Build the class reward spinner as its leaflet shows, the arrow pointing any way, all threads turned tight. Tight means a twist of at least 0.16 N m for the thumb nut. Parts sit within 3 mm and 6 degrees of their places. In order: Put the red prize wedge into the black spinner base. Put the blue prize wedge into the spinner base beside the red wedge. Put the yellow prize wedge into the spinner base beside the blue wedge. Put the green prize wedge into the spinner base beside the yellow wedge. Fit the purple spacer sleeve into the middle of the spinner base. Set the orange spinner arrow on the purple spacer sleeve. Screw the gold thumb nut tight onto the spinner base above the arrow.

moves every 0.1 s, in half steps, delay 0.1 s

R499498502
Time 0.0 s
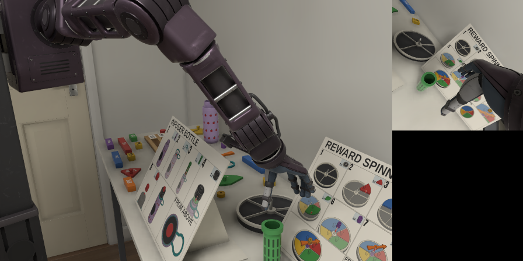C518 R539600429500600500582500557080t513490603i518589604m503590605r489590602l476588586e483503402

hold
Ri501500500r500491501l500498501
Rm501500500r500464495l502480506
R496500502i502500500m502500500r502447473l505455497
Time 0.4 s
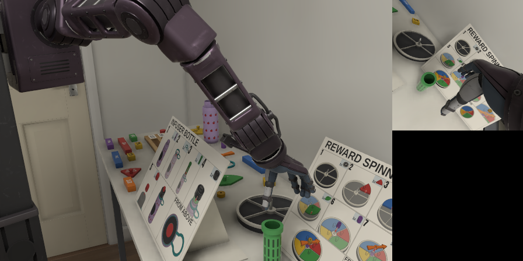C518 R539600429500600500582500557080t513490603i518589604m503590605r489584603l477586587e483503402

Rr502458456l506449473
Rr502481463l503469461
Rl501490471
Rl500500487
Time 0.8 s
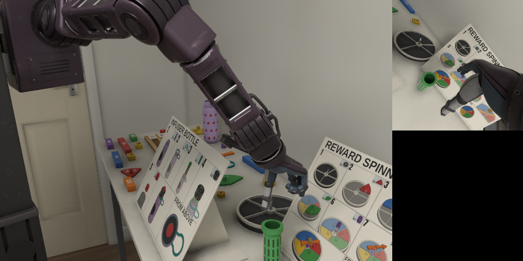C518 R539600429500600500582500557080t513490603i520589604m505590605r491534563l482532564e483503402

Rt500501500i500499500m500499500r500500496l501500495
R500496510501502498500t500512501i500485501m500488500
R500496523504506498500t500512501
R503492550510510500500t500514501i500488500m500488500
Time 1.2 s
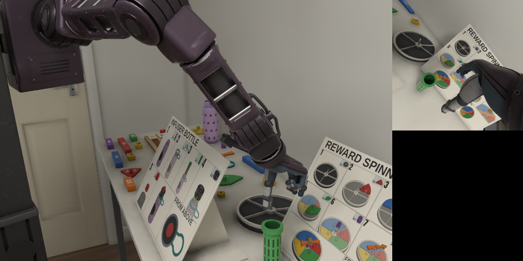C518 R539600430500600501583499557072t513496604i520580606m505583605r491533556l482532550e483503402

R504488578517514500500t500513500i500489500m500488500
R503480605522514501500t500513500i500488500m500488500
R500472623523512502500t500513500i500488500m500488500
R496462632521508506500t500511500i500495500m500488500
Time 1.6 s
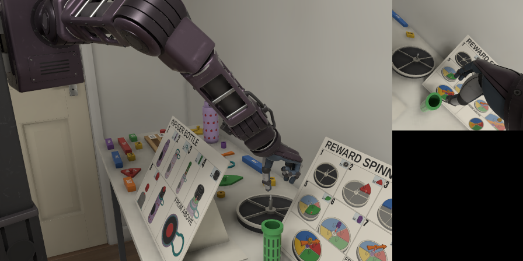C518 R540597446500599512587494549041t513512605i520565605m505568605r491533556l482532550e482507401

R489454637520504507500t500503500i500495500m500495500
R484444641520498507500t500503500m500495500
R477436640517494508500t500505499i500496499m500497499
R468426636512488507500t501518495i499491498m500491497r500500498l500500498
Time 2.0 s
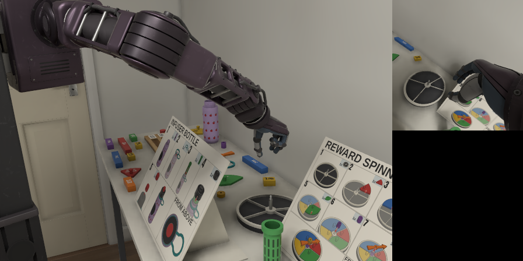C518 R538588473495597525588492546027t513519605i520558605m505559605r491533556l482532550e483517402

R459418632511482506500t500506499i500496500m500497499r500501499l500500499
R451412621508478503500t500496501i500502501m500502501r500501500l500500501
R444408611502474501500r500500501l500500501
R435404599497472498500e541524556
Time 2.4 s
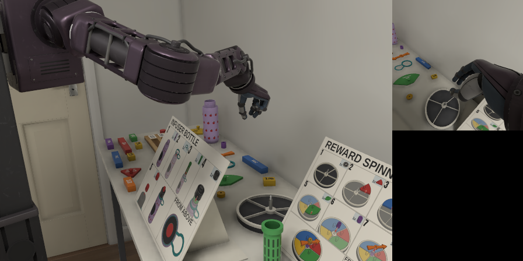C518 R529571498489595530582492556018t513525604i520555605m505556605r492534555l482532550e487529409

R428404586492470494500
R424408568487468490500
R420410553484466488500e547478560
R422426534479468482500e545452546
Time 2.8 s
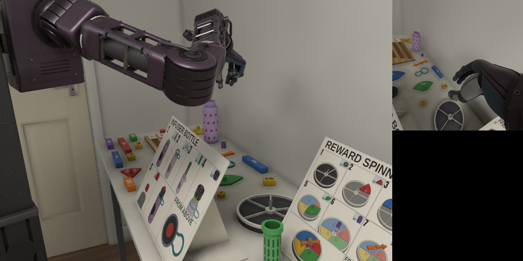C518 R517555512488597523571492570023t513522604i520557605m505558605r492534556l482532550e495533422

R424448518474470478500e540442540
R432488501472472477500e526450525
R444524491474476475500e514458511
R461562486480484480500e502470497
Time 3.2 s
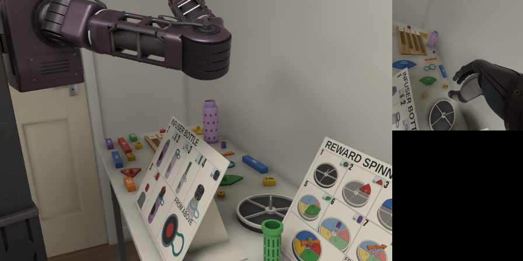C518 R502546516501600503551497586023t513521604i520557605m505558605r492534556l482532550e503524431

R477584490487492488500e498488489
R488600496494496495500e494504491
R494604501e493522490
R497588500
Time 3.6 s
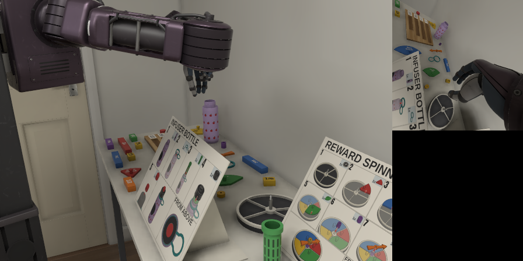C518 R498562513509599495546500589023t513521604i520557605m505558605r492534556l482532550e503521430

R497564500
R497534500
hold
hold
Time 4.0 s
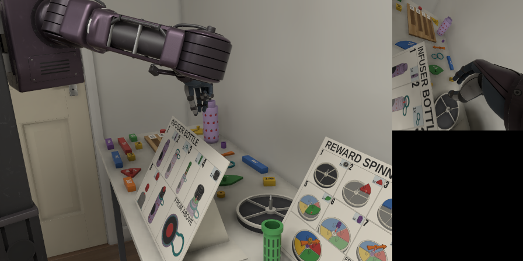C518 R498574513509599495546500589023t513521604i520557605m505558605r492534556l482532550e502526429

R499500502
hold
B500500501
B501500510
B502501525
B504502543
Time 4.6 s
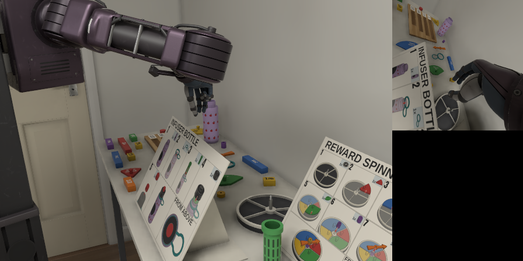C518 R498574515509599496545500589023t513521604i520557605m505558605r492534556l482532550e502526430

B505503557
B505503567
B505503571
B506503571
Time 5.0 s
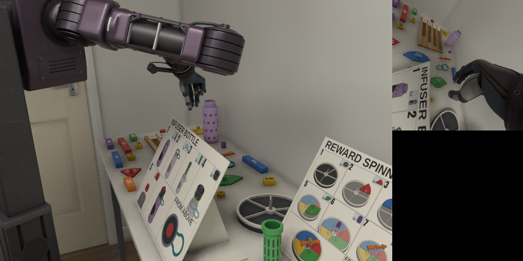C518 R492574534509600497529500596023t513521604i520557605m505558605r492534556l482532550e510526449

B506503567
B505503557
B503502544
B502501528
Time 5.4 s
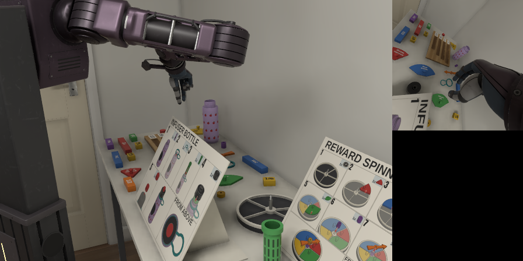C518 R483574553510599499512500599023t513521604i520557605m505558605r492534556l482532550e516526473

R496498498
hold
hold
hold
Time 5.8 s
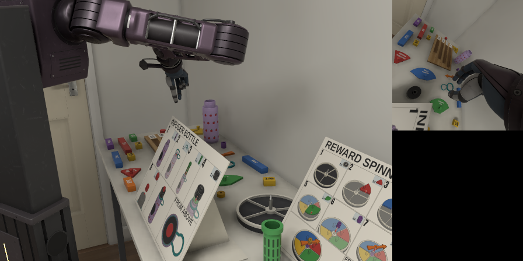C518 R481574555510599499508500600023t513521604i520557605m505558605r492534556l482532550e517526479

hold
R492512514
R484528528499500498500
R468554551500500496500
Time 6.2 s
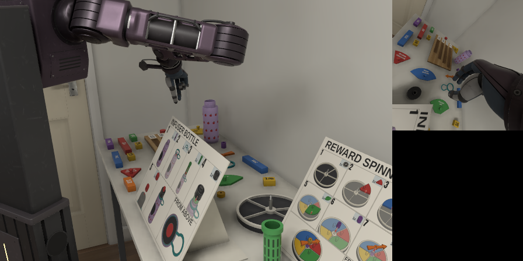C518 R480575557510600499508500600023t513521604i520557605m505558605r492534556l482532550e516527480

R453576569500500496500
R440594579500500496500
R431602575500500496500
R423604566500500493500e437578586
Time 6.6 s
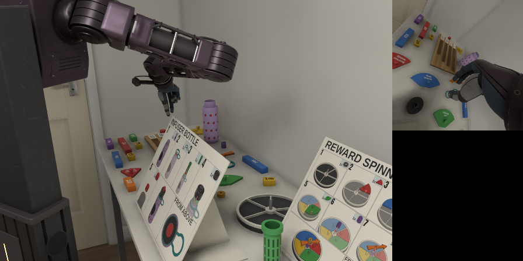C518 R473588568512599498508501600023t513521604i520557605m505558605r492534556l482532550e511538495

R417602556e429572576
R411604545501500495500e421572567
R406604537501500495500e411572554
R400606526500500493500e402570546
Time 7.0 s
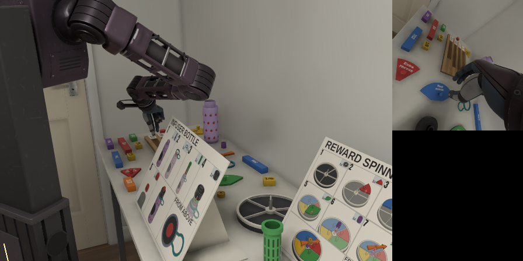C518 R455611580516599498508501600023t513521604i520557605m505558605r492534556l482532550e498553511

R398602516e398564536
R404600505500500496500e401558525
R419592501e411548515
R448568498501500497500e437532507
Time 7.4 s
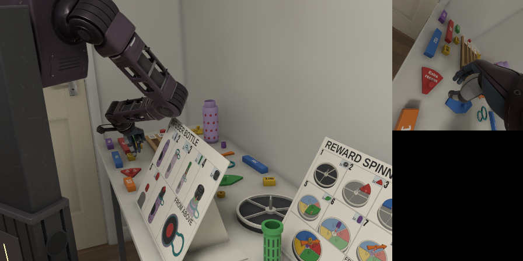C518 R437631583520598498508501600023t513521604i520557605m505558605r492534556l482532550e478566519

R473546497
R492522498
hold
hold
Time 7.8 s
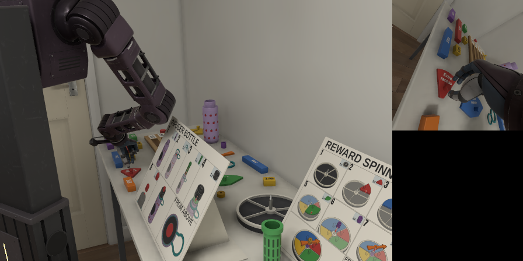C518 R432639583521598498509500600023t513521604i520557605m505558605r492534556l482532550e469571519

hold
R502518499
R503536501502500499500
R502542499
R500534500
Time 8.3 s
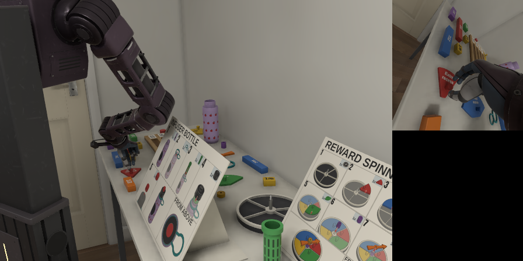C518 R432642583521598498509500600023t513521604i520557605m505558605r492534556l482532550e468571519

R500520500
hold
hold
Rt500505500i501496500m500495500
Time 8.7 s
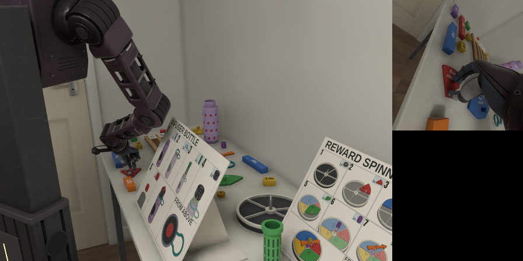C518 R432647583521598499509499600023t513521604i519557605m505558605r492534556l482532550e465572519

hold
Rt500505500i500495500m500495500
Rt500504500i500494500m500495500
Rt500499500i500494500m500495500
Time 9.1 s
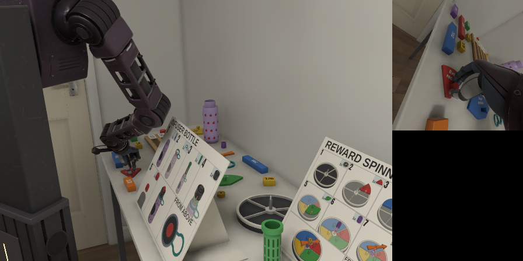C518 R432646583521598499509499600015t513525605i520554606m505552605r492534556l482532550e465573518

Rt500503499i500498499m500499499
Rt500508498i499498499m500499499r500500499l500500499
R499504498t501512496i499496498m500498498r500500497l501500498
R499502498t501512496m500497498
R500496500t501511497i500495499m500496499l501501498
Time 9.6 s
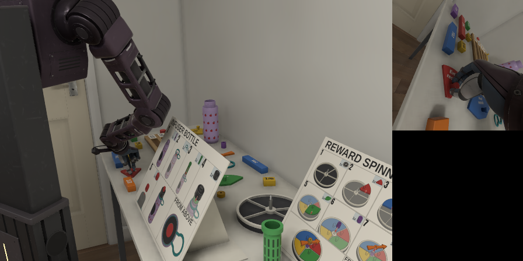C518 R432647583521598499509499600009t513528604i519550605m505549604r492534554l482533549e465573518

R500486500i500496499m500496498r500500498l501500498
R500472500r500500498
R498464501t500504499i499497499m500497499r500500498l500500498e520488507
R498472501i499496499r500500498l500500498
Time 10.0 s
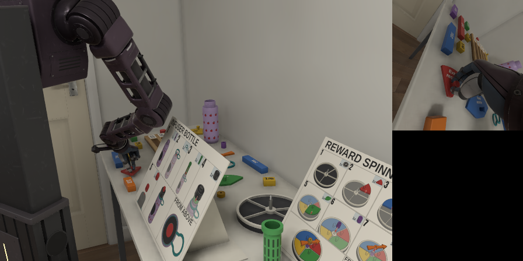C518 R432644583521598499509499600005t513531603i520550605m505548604r492533552l483533547e467572518

R498488501r500500498
Rt501505499i499495499r500501498l500501498
hold
hold
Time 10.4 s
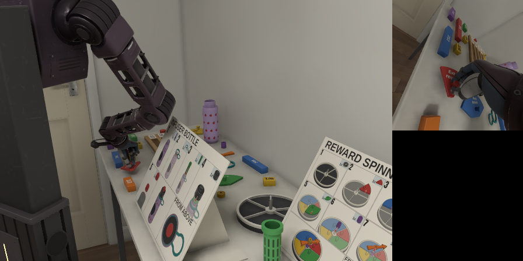C518 R432641583521598499509500600006t512531604i520550605m505548604r492534549l482533544e469571519

R498488501
R496476505t501506498i499494498m500497499r500501499l500501500
R492452518
R487432533
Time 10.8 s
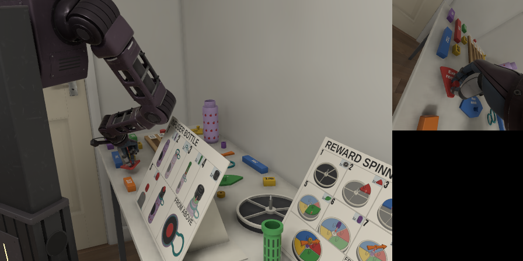C518 R432639583521598499509500600005t512531604i520550605m505548604r492534549l482534544e470570519

R481414551
R476408563e491462556
R473410565e485458562
R477418560
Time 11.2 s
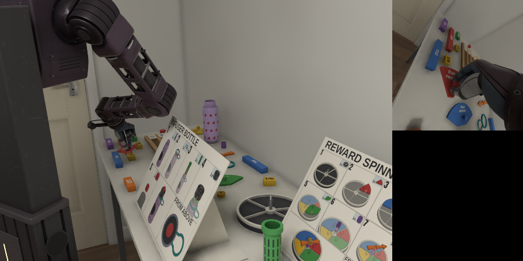C518 R429623592521598499509499600005t512530604i520550605m506547604r492535548l482535544e469565527

R482438545
R488458528
R493480511
hold
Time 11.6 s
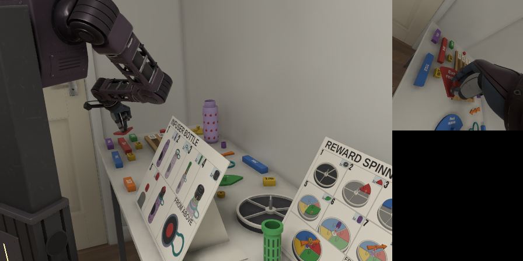C518 R425611601521598498508500600005t512530604i520550605m506547604r492535548l482535544e467560535

hold
hold
R498504501
R498516501e500516500
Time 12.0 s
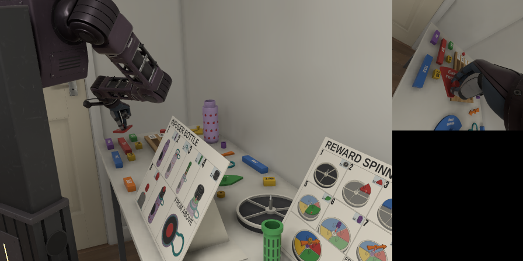C518 R425610602521598499508500600005t512530604i520550605m506547604r492535548l482535544e466559535

R499534498e500534500
R499550498e500548500
R500558500e497552499
R498554501e497550499
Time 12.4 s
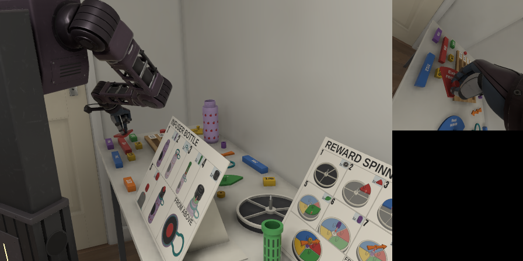C518 R425616602521598499509500600005t512530604i520550605m506547604r492535548l482535544e466565535

R497546499e500548500
R497544499e500546500
R499540498e501544502
R500530500e504538502
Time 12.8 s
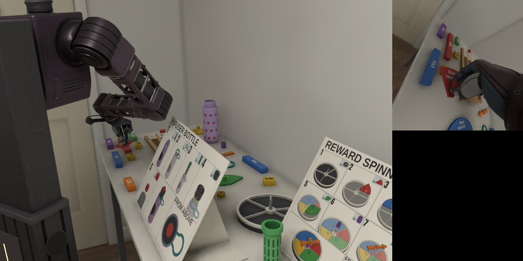C518 R425626602521598499508500600005t512530604i520550605m506547604r492535548l482535544e466574535

Rt502506499i499494498r499501499
hold
hold
hold
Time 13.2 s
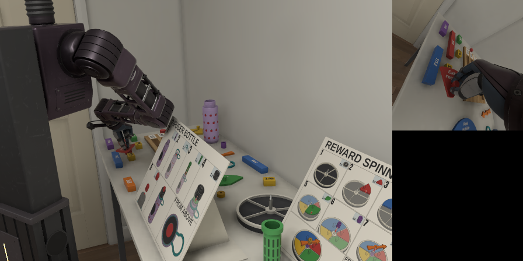C518 R425630602521598499508499600005t513530604i520549605m506547604r491536547l482535543e467579536

hold
R497500499m500499500
R497492499e498492501
R499478498e500478500
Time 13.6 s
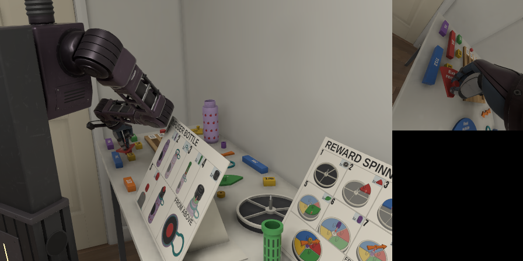C518 R425630602521598499508500600005t513530604i520549605m506547604r491536547l482535543e466579535

R499460498t501505498r500500501e500462500
R499448498i499495498e501452502
R497444499t501504499m499500500l500500501e501450502
R498446501t502506498e501452502
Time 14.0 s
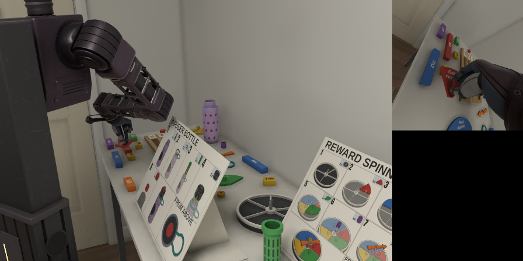C518 R425623602521598499509500600005t513530604i520549605m506547605r491536548l482535544e467573536

R498452501t502507498i498494498m500499499e500454500
R499454498l501500499e500454500
R499462498r500500499e497456499
R499476498t501507498m500499500l500500499e496466498
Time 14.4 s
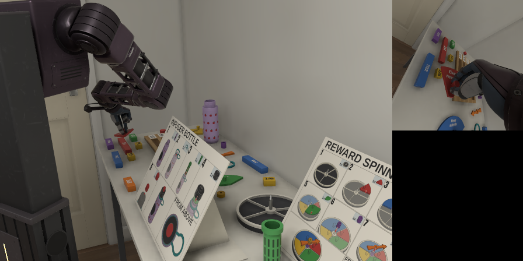C518 R425613602521598499508500600005t513530604i520550605m505547604r491536548l482535544e467563536

hold
hold
hold
hold
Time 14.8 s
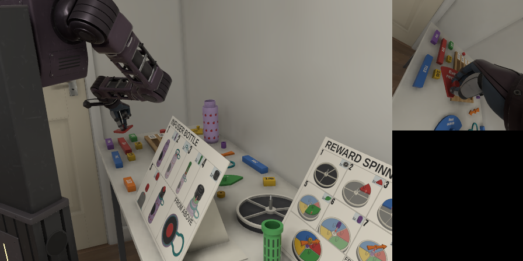C518 R425610602521598499508500600005t513530604i519550605m505547605r491536548l481535543e466559535

hold
R518498499500506500500
R544498495500514500500
R586498489501528502500
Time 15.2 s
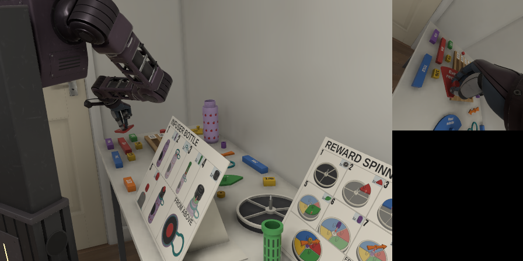C518 R426610602521598498509500600005t513530604i519550605m505547605r491536548l481535543e467559535

R617500482502538503500e570484473
R638498475503546505500e590456480
R642498470503548505500e590440484
R638498463502550503500i499493498e582440478
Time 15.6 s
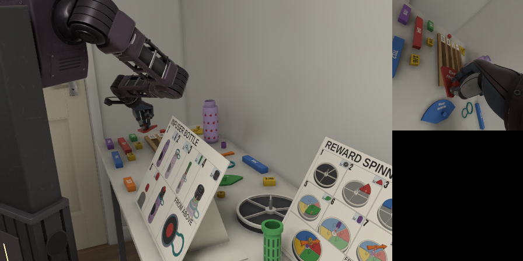C518 R450610598517598495536499593005t513530604i519550605m505547605r491536548l481535543e479556531

R635498458504552502500t500506498e572448472
R627498451504552502500t500508498m500498499e565452469
R622498447504550502500t501506498m500499499e559456463
R618498440503550501500e554458461
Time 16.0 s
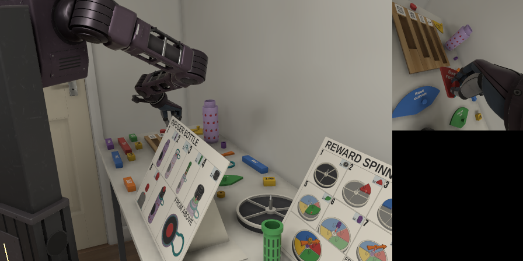C518 R477610590512599492566498575005t512530604i520549605m505547604r491536548l481535543e494545525

R611498437503550501500e547462458
R603498430504550500500e544464456
R600496425504550500500e541460455
R596498418504550500500e539452456
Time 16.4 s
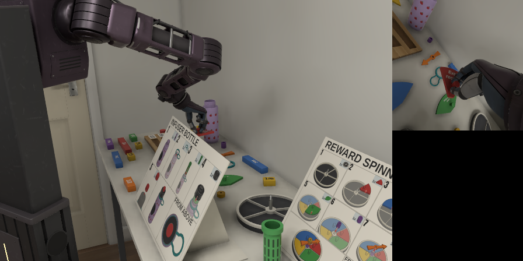C518 R499610577508599492587497549005t512530604i520549605m505547604r491536548l481535543e504537517

R591498414504550500500e535448461
R584498409504550500500e532444463
R580496402504550500500t502508498m500499500e528458453
R574498397504550500500t502509497i499493497m500498500e525476436
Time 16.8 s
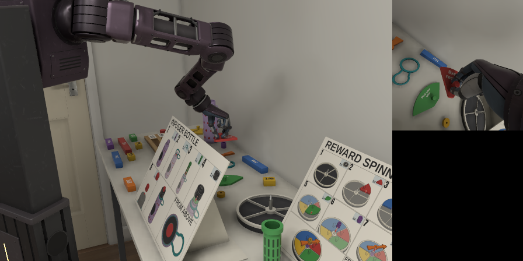C518 R517610560505600493599496517005t512530604i520549605m505547604r491536548l481535543e511528509

R570498390503550498500t502511497i499492497e522492422
R562498385505550497500t501507498i499494498m500499500e518492420
R558498381505550497500e514490417
R552498375503550498500t501506498e509492416
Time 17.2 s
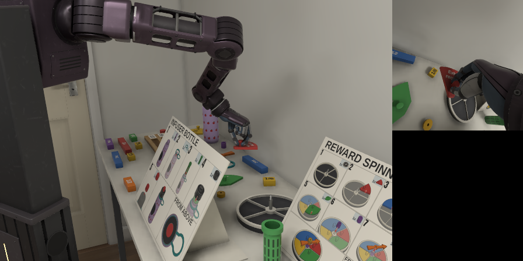C518 R530609541504600495599496486004t512531604i520549605m505546605r491536548l481535543e516524495

R549498369502550496500e505486414
R543498364502550496500
R536498360502550496500
R530498364502546496500
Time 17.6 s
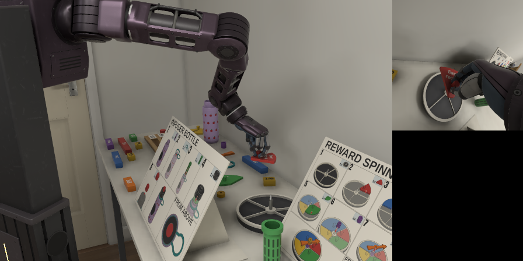C518 R540610516504600496589495454005t512530604i520549605m505547605r491536548l481535543e517522478

R521500381502540496500
R513506416501528497500
R506510455499516498500
R502514483499506498500
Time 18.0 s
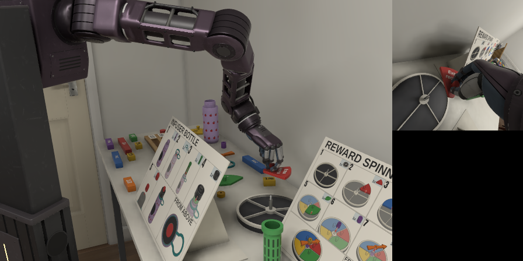C518 R545610491505600497572494431005t512530604i520549605m505547605r491536548l481535543e516520464

R500516496
R498510501
hold
hold
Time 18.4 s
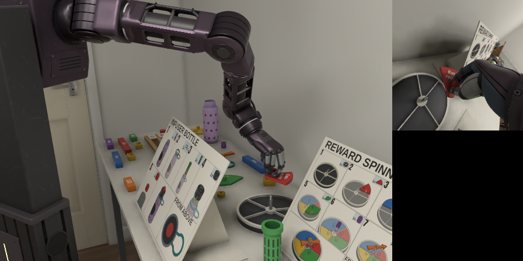C518 R546613490505600497571494429005t512530604i520549605m505547605r491536548l481535543e515521464

hold
hold
hold
R497498502
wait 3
B500496503
B501487512
B502476522
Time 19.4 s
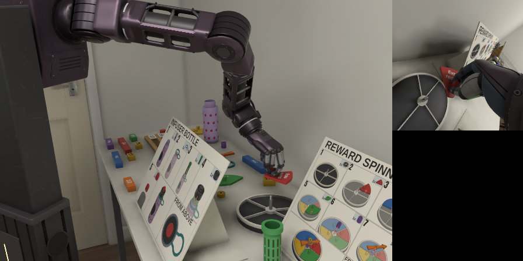C518 R546612491506600497571494430005t512530604i520549605m505547605r491536548l481535543e516521464

B502472526
B502477520
Rt502506499
hold
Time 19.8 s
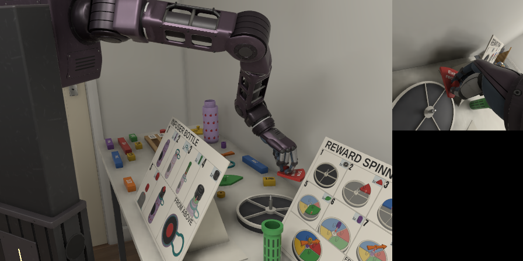C518 R556613495505600497575494434005t512530604i520549605m505547605r491536548l481535543e526521467

hold
Rt502506498i499495498m500499499
Rt501504499
Rt501503499i499496499m500500499r500500501l501500501
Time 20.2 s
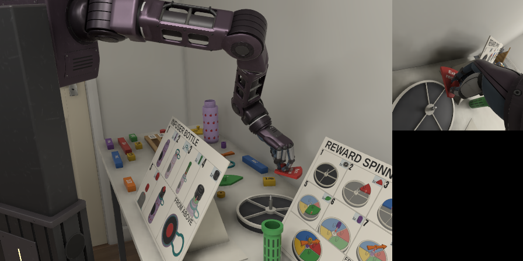C518 R554612496506600497575494434005t513530604i520549605m505547605r491536548l481535543e526521467

Rt501504499i499495499
Rt501506498i499494498m500499500
hold
Rt501507498
